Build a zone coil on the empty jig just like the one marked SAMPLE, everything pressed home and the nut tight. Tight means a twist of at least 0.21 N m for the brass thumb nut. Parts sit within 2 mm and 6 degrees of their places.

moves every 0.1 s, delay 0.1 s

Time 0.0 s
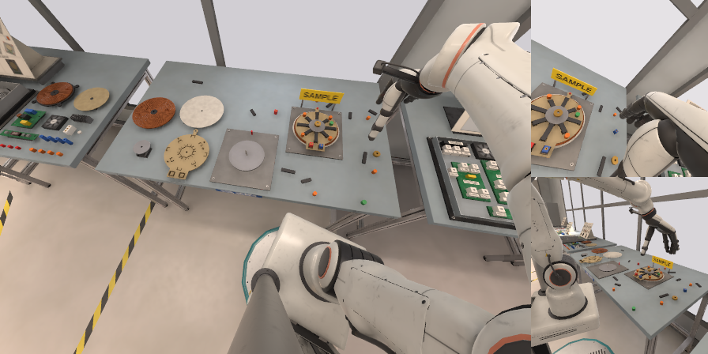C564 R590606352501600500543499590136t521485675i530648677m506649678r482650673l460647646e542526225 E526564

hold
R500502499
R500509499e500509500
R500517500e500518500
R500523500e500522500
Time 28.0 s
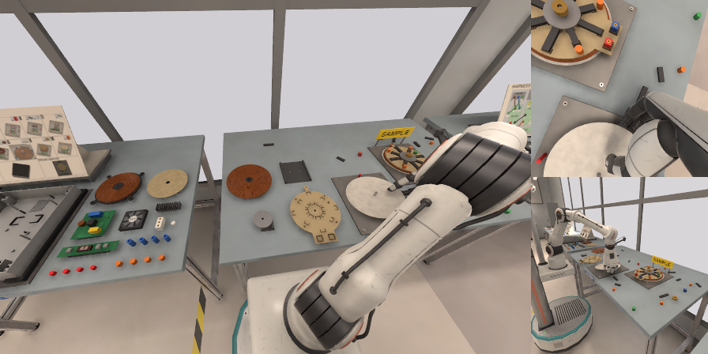C547 R634644360432573509572569492032t522540676i530593678m506592678r482594673l461597655e574548292 E492547

R506502499499500496500
R506502499500500496500
R507502499500500496500
R508501498499500497500
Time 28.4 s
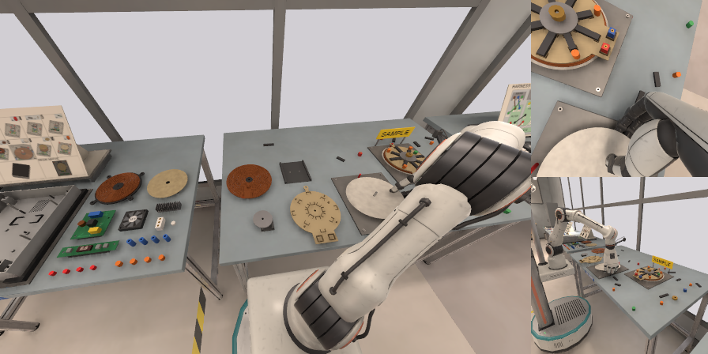C547 R638646360436577508576564491031t522540676i530593678m506592678r482594673l461597655e574548292 E492547

R509500499499500497500
R509499498500500497500m500502500
R507495498500500495500m500501500
R505491499499500492500
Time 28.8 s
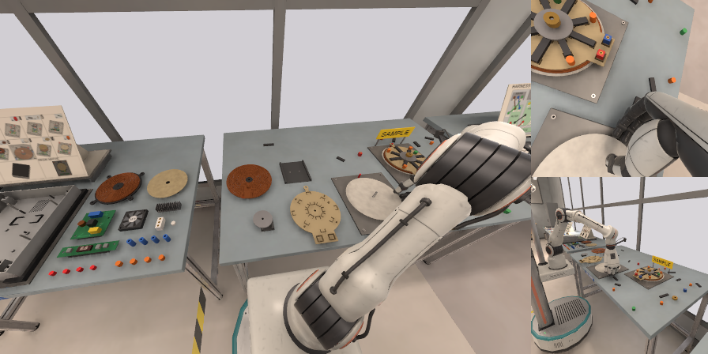C547 R642646359439579507578561491032t522540676i530593678m506593678r482594673l461597655e575549292 E492547

R502487500499500490500
R501486500499500490500
R500490500499500493500
hold
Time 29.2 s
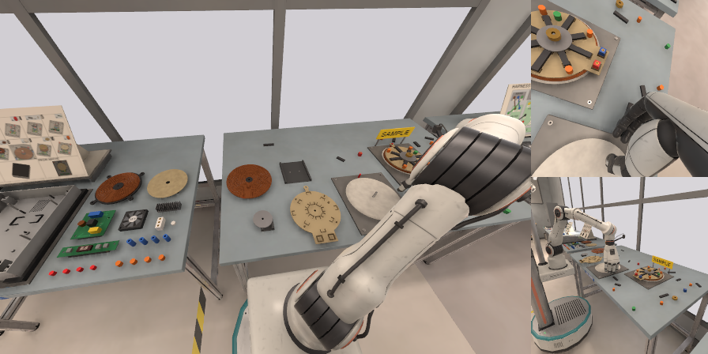C547 R644641360451587506586549490032t522540676i530593678m506593678r482594673l461597655e569545290 E492547

hold
hold
hold
R486493502499493499500t500494500i500507500m500507500r500506500l500507500
R472487505499484497500t500488500i500512500m500512500r500512500l500512500
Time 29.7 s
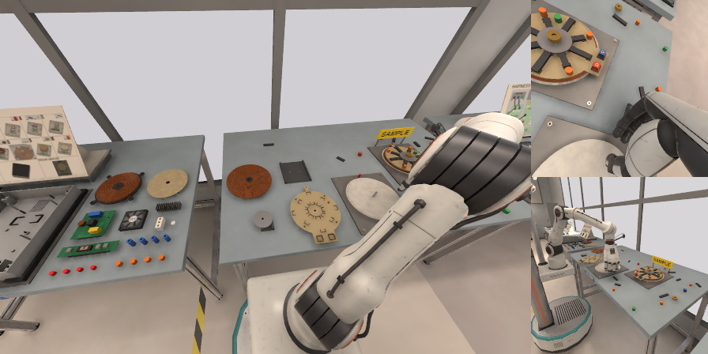C547 R643641359451587505587549491032t522540676i530593678m506594678r482594673l461597655e567544289 E492547

R455481508498475494500t500484500i500516500m500516500r500514500l500516500
R443479510498469493500t500486500i500513500m500513500r500513500l500513500
R436479511499466493500
R435481511499464493500
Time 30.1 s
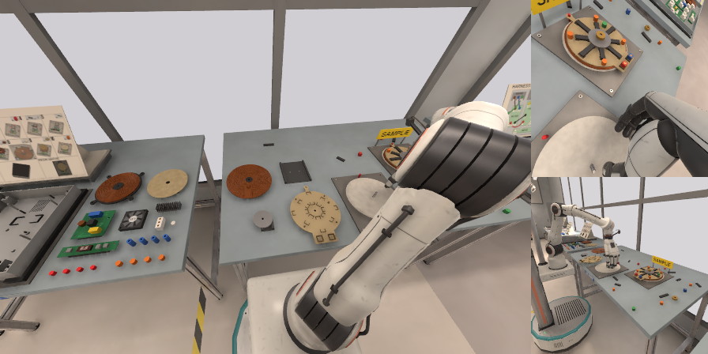C547 R623634362462591485588541525068t522522676i530611678m506612678r482611673l461616656e552536282 E492547

R434486510500464493500
R432491509502464493500
R432495508503464494500
R432497508503464494500
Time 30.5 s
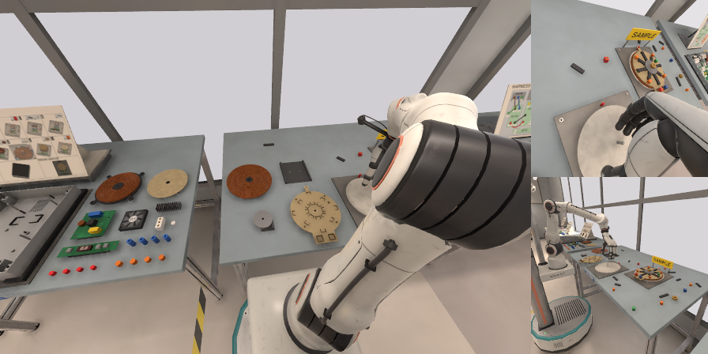C547 R596629365487595471566530568072t522520676i530612678m506613678r482613673l461617656e538532268 E492547

R432498507505464495500
R433498506506465496500
R434499506506465497500
R434500506507464498500
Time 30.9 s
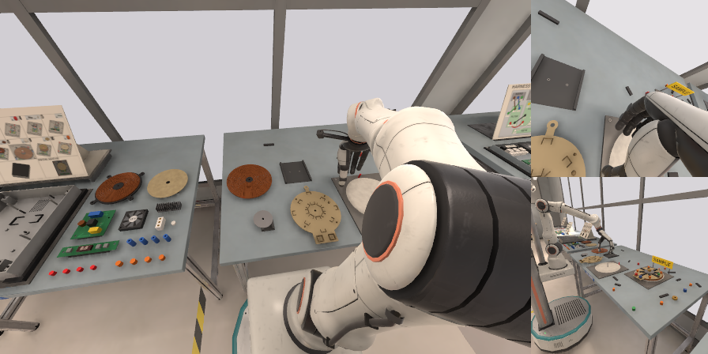C547 R568628369512596477523520595072t522520676i530613678m506613678r482613673l461617656e532532254 E492547

R434501505508464500500
R435502505508465501500
R436503505508465502500
R437504505508465502500
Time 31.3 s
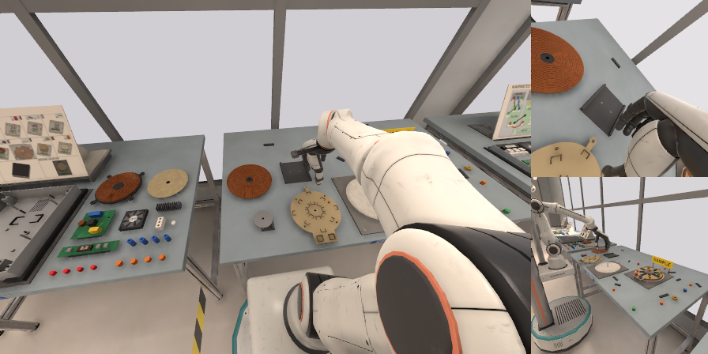C547 R541629372525597498469510595072t522520676i530613678m506613678r482613673l461617656e533533245 E492547

R441504504508468504500
R444504505507469505500
R448504505507470506500
R449505506506470506500
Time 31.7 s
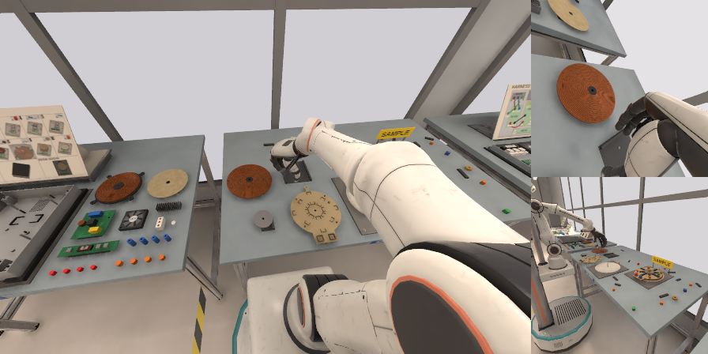C547 R515631375519596519428501569072t522520676i530613678m506613678r482613673l461617656e534532248 E492547

R450505506506471507500
R447507507505469508500
R445508508505468508500
R443509509505467509500
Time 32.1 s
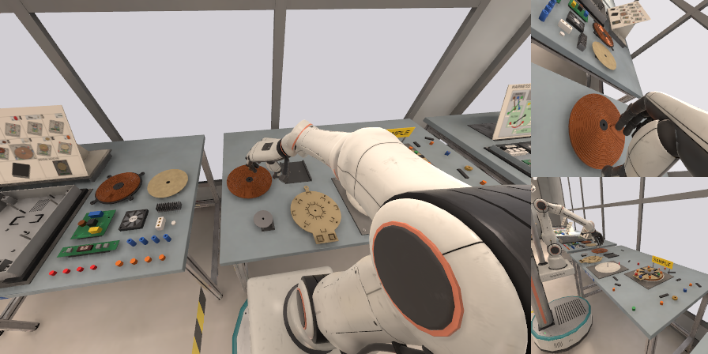C547 R491633378501595532405491529072t522520676i530613678m506613678r482613673l461617656e534532262 E492547

R447509509504469509500
R460509507502476508500
R474507505500484506500
R488503503500493504500
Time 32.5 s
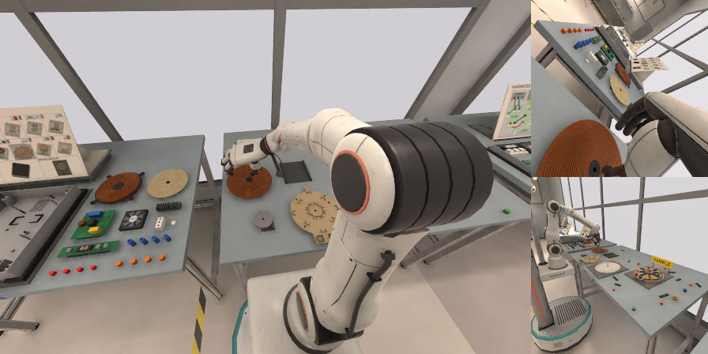C547 R470637380479592533402482488072t522520676i530613678m506613678r482613673l461617656e530534280 E492547

hold
hold
hold
R501500500500500501500
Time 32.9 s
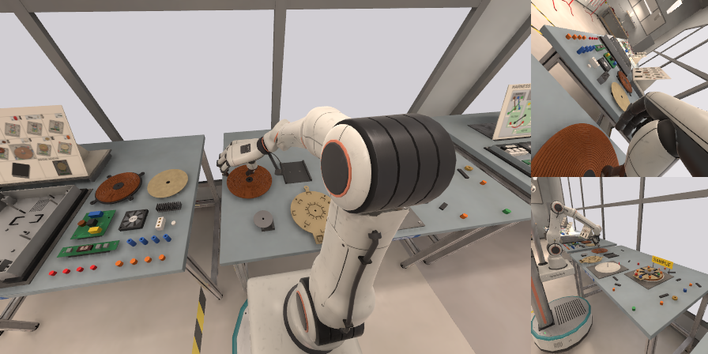C547 R468638381476592532403480485072t522520676i530613678m506613678r482613673l461617656e530534282 E492547

hold
R502505500
R503513500
R503517500500500501500
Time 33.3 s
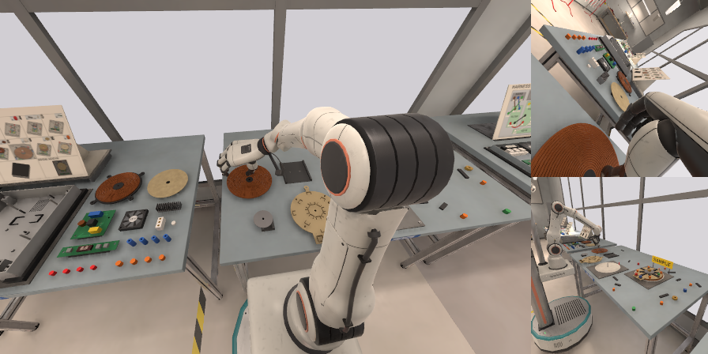C547 R468639381475592532403479485072t522520676i530613678m506613678r482613673l461617656e530535283 E492547

R502515500
R501511499
R500507499
R497503498500500500500
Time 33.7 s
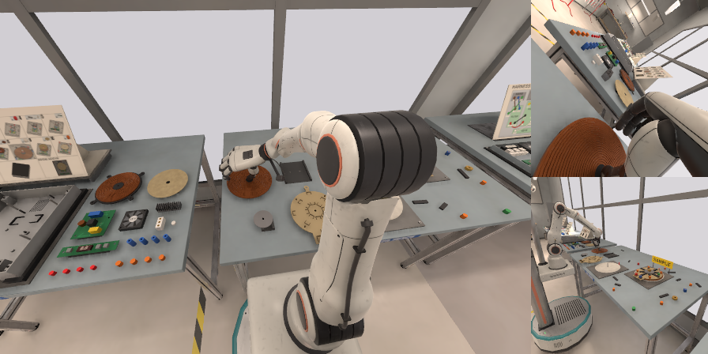C547 R468646381475591532404479485071t521520676i530613678m506613678r482613673l461617656e530536286 E492547

R493503498
R488503498t501501501
R484503498t502503501
R484502497
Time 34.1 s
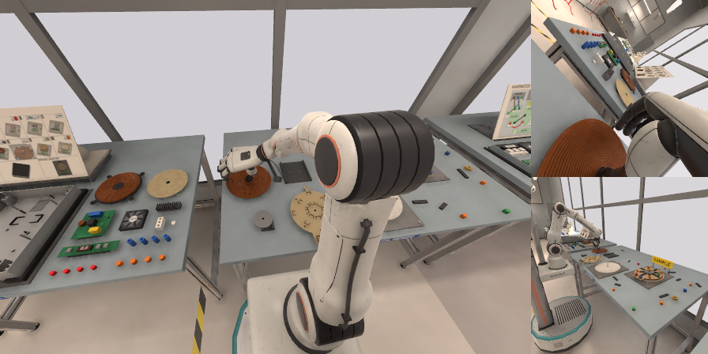C547 R465646381476592532403480485075t518517676i530613678m506613678r482613673l461617656e528536286 E492547

R485502497t505505500
R490502497
R496502498t506505500
hold
